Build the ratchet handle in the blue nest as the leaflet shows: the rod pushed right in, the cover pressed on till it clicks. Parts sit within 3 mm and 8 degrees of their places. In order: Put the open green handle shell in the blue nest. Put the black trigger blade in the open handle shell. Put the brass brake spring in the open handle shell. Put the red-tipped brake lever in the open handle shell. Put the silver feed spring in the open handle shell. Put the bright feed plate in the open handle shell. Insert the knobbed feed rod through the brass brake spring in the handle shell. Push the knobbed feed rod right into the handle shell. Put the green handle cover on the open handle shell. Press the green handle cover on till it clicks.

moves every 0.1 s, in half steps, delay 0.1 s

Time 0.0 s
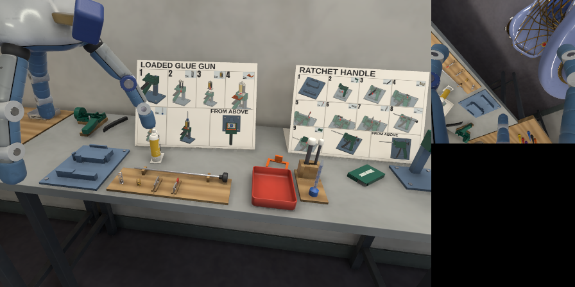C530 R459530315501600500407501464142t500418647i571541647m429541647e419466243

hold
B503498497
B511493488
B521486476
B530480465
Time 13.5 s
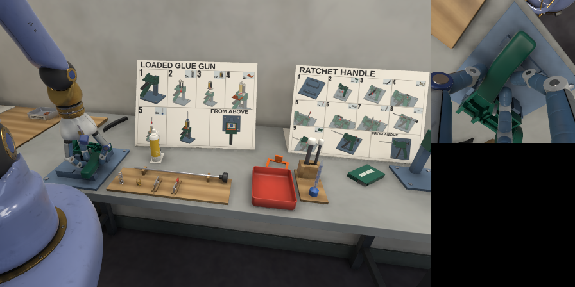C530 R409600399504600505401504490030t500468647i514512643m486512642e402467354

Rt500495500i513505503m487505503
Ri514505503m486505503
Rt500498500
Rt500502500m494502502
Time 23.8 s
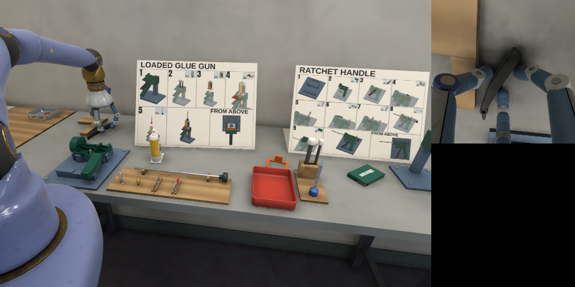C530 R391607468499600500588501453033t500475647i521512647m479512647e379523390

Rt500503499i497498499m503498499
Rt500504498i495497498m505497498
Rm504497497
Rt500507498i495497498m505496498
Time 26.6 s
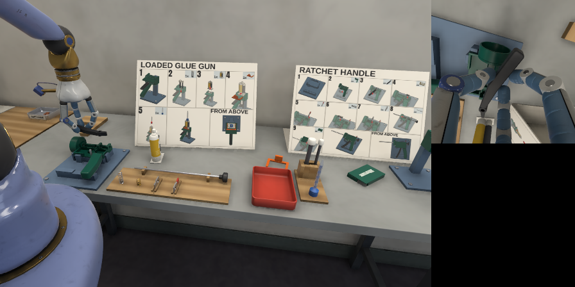C530 R395586422499600501523499597019t500480647i514509646m486509647e383475356

R505500435497424499500
R504500436500424500500
R502502437500424500500
R503504438497424499500
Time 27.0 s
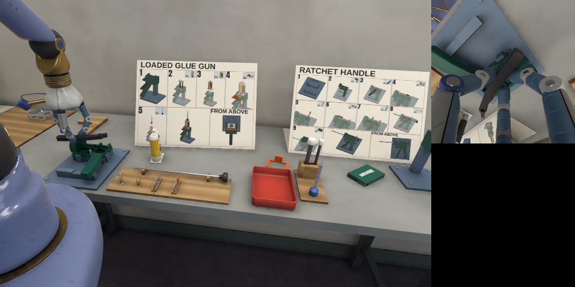C530 R395586408499600501465499594019t500480647i514509646m486509647e393467347

R503510446497426499500
R504516455498428501500e519490485
R502520470498438501500e506498498
R501522483500454500500
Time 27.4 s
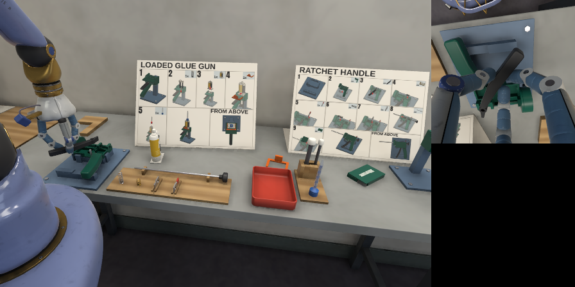C530 R396589397499600500420500560019t500480647i514509646m486509647e398465344

R501516494500476500500
hold
hold
R500498500500500500500
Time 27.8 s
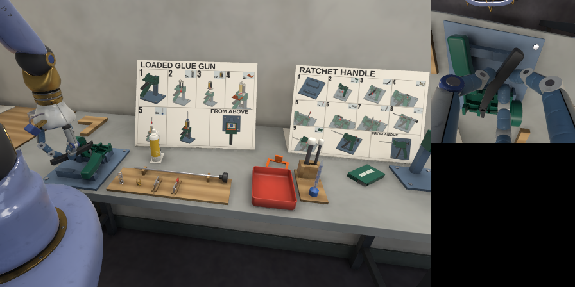C530 R396592395500600500412500547019t500480647i514509646m486509647e398465345

R500500500501500497500
R498508501505498492500
R498514501508496487500
R500512500
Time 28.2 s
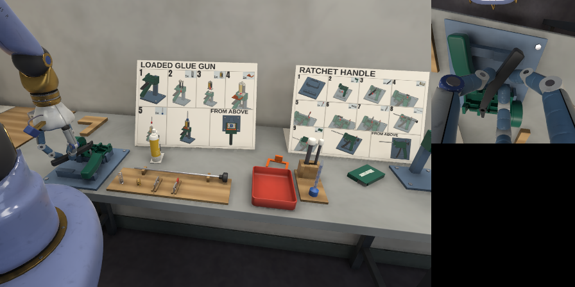C530 R396593396505600503411503545019t500480647i514509646m486509647e395466345

R500508500502500496500
R500508500
R500512500
R500516500
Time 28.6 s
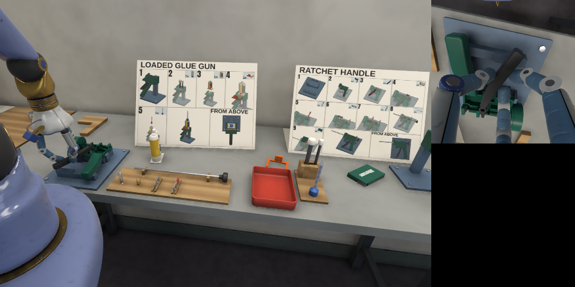C530 R396596396507600504411504545019t500480647i514509646m486509647e393467346

R500518500
R500516500
R500512500
R500506500
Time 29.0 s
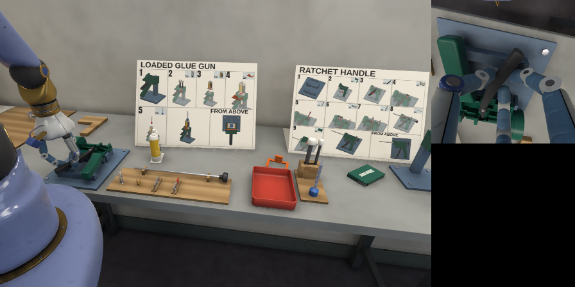C530 R396599396507600504411504545019t500480647i514509646m486509647e392468349

hold
hold
Rt500504498i498498499m502498498
Rt500501500i499499500m501499500
Rt500499500i501500500m499500500
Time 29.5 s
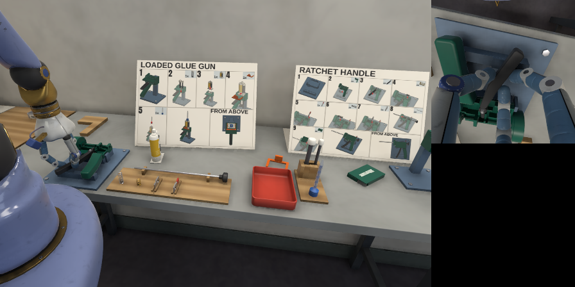C530 R396600396507600504411504545019t500480647i514510646m486510646e392468349

Rt500499500i501501500m499501500
Rt500498500i502501500m498501500
Ri502501500m498501500
Ri502501500
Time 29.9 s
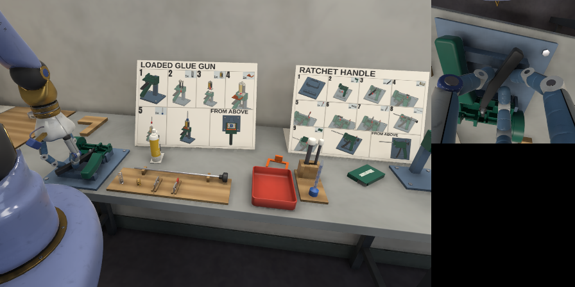C530 R396599396507600504411504545024t500478648i516511646m484511647e392468349

Rt500500499i502500500m498500500
Rt500501499m498500500
hold
Ri501500500
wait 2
R506476498500498500500
R514454496t500503500i499499501m501498500
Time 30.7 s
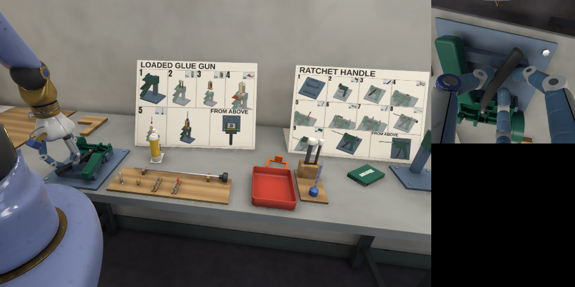C530 R397599396507600504411504545026t500478647i518511646m482511647e393467348

R540456488498494501500t500504499i497498499m504497499
R567470485497488502500t500502500i499499500m501499500
R585482481497486502500
R592492476498486501500
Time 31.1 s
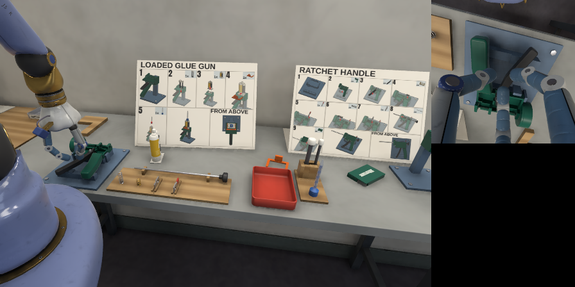C530 R408590393505600503408503539021t500481646i516510646m484509646e404462342

R595496477498486501500
R596500478497484502500
R595502477497484502500
R595504477498484501500
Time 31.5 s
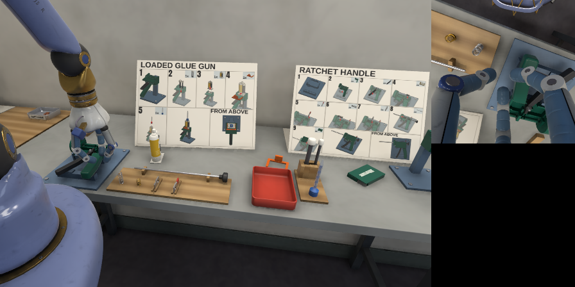C530 R428590388502600502404501528022t500481647i517510646m484510647e413461341

R591510479498484501500
R582518483498484501500
R556526487497488499500e517514544
R531530492497492499500e508516542
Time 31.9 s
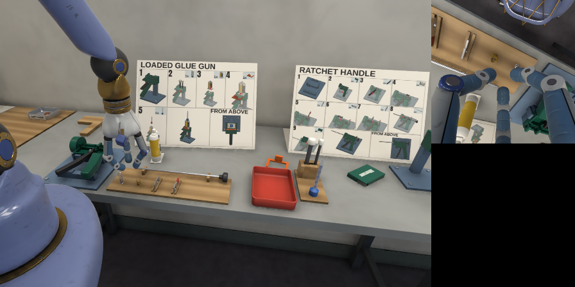C530 R447593384500600501401500516022t500481647i517510646m484510647e419463348

R512520497
R503508501
hold
hold
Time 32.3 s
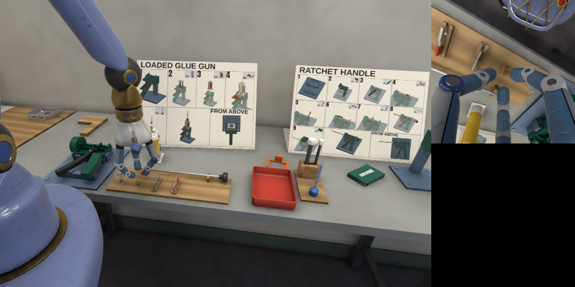C530 R449596383500600500401500514022t500481647i517510646m484510647e420465351

R502516499
R503534498
R503538501
R500532500
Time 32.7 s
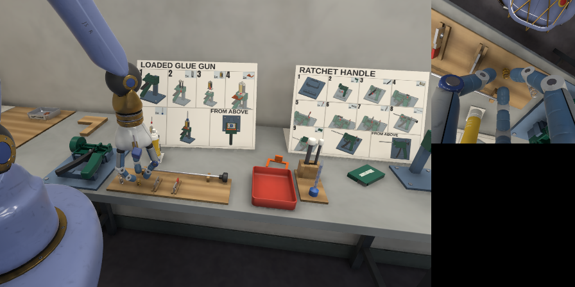C530 R450601383500600499401500514022t500481647i517510646m484510647e422468357

R500518500
hold
hold
Rt500503500i498499500m502499500
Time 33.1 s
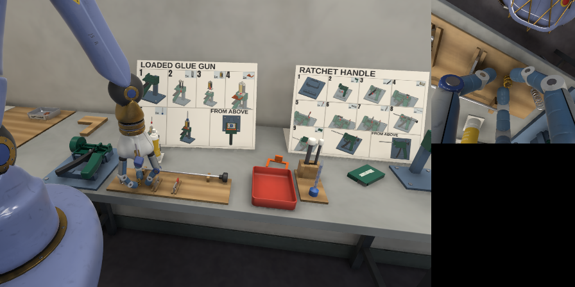C530 R450604383500600500401500514022t500481647i517510646m484510647e423469359

R500500500t500505500i496498500m504497500
Rt500505500
Rt500505500i496498500m504497500
Rt500505500i496497500m505498500
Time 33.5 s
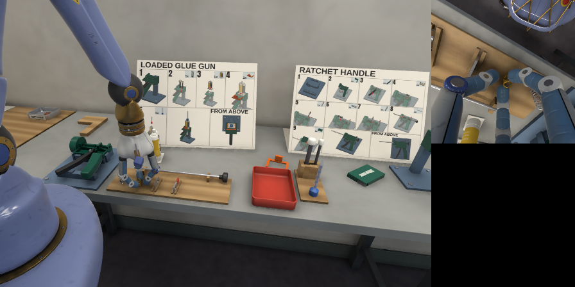C530 R450605383500600500401500514013t500486647i513508647m487507647e423469359

Rt500505500i500499500m501500500
Rt500505500i501500500
Rt500505499
Rt500501499i497499499m504499499
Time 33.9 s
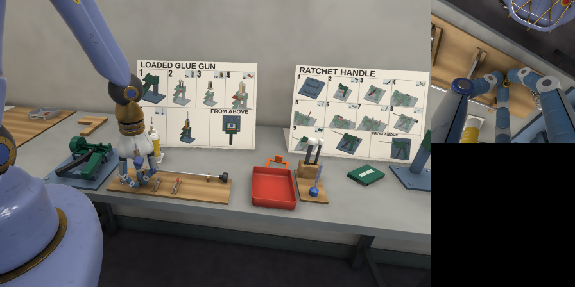C530 R450605383500600500401500514009t500493647i514507647m487507647e423469359

Rt500501499i495498498m505498498
hold
Rm504498498
hold
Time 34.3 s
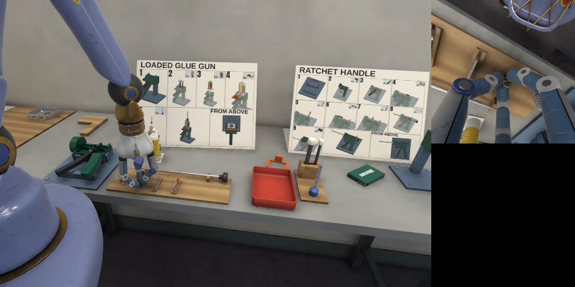C530 R450605383500600500401500514007t500493646i513507647m488506647e423469359

hold
R500480500
R498460501
R493454504500498496500
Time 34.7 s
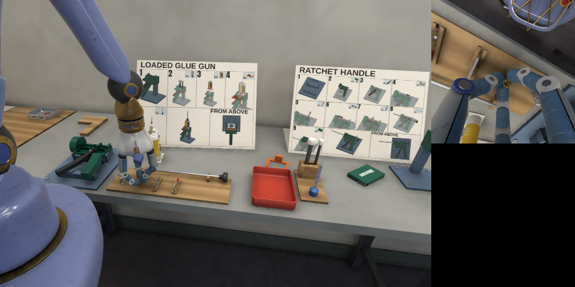C530 R450600383500600500401500514007t500493646i513507647m488506647e421466355

R486458511495496489500
R474464522492496481500
R466470532491494475500
R451482546488492463500e396518515
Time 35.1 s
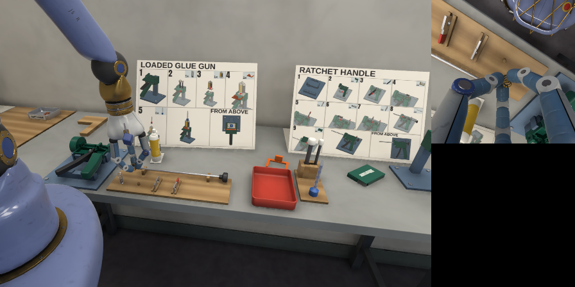C530 R445592388513599496401513510007t500493646i513507647m488506647e411464349

R435490559486490452500e356542531
R425496568486486445500
R423502569486486442500
R423508569485486443500
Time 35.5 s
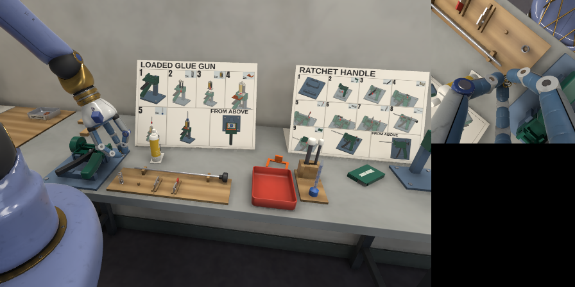C530 R430590401551585490414551498007t500493646i513507647m488506647e378478355

R423510569485486443500
R425510565486486445500
R433510558486488449500e418630517
R447510546487490458500
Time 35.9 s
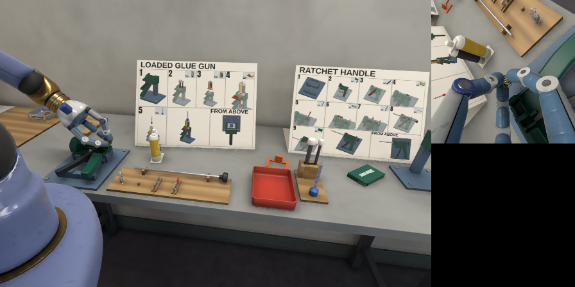C530 R415590415582556489442580484007t500493646i513507647m488506647e355504359

R464510533490494470500
R484508515496496486500
hold
Rm504499498
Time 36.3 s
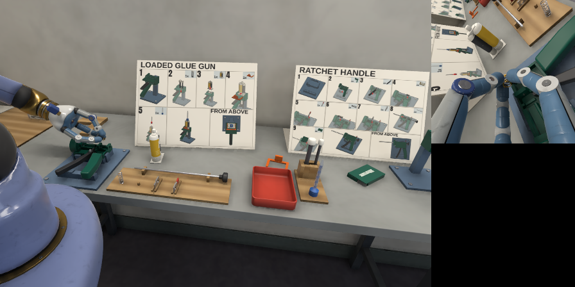C530 R410591420589544490455587480007t500493646i513507647m488506647e350515361

hold
R500500500m504500499
hold
R502506499
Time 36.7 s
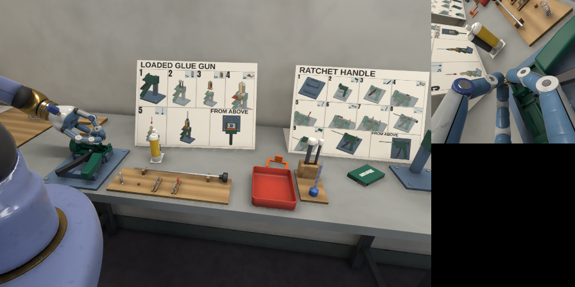C530 R410591420589544490454587479007t500493646i513506647m488507647e350515361

R502518499m504499498
R502524499m504498498
R502520499
R502514499
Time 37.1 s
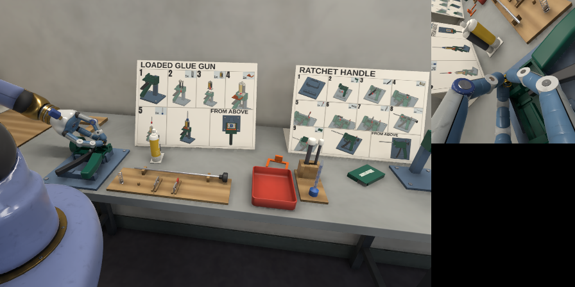C530 R410595420589544490455587479006t500493646i513506647m489504646e350517362

hold
R501502497499500498500
hold
R500500500
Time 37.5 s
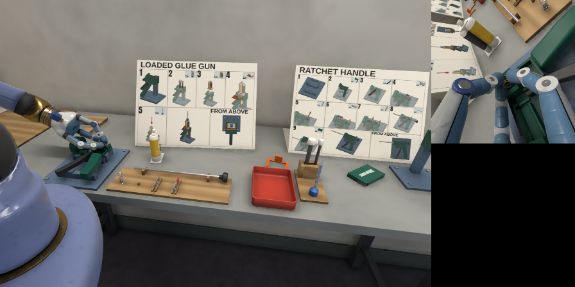C530 R410596419589544490455587479006t500493646i513506647m488504646e350518362

hold
Ri498499500m502501500
Ri499500500m500499500
Rt500499500i501501500m499500500
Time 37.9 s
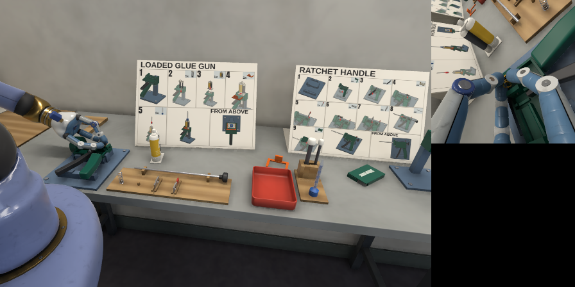C530 R410596419589544490455587479006t500493646i513506647m488504647e350518362

Rt500498500i502501499m499501499
Rt500497500m498502499
Rt500496500i503502500m497502500
Rt500496500m496503500
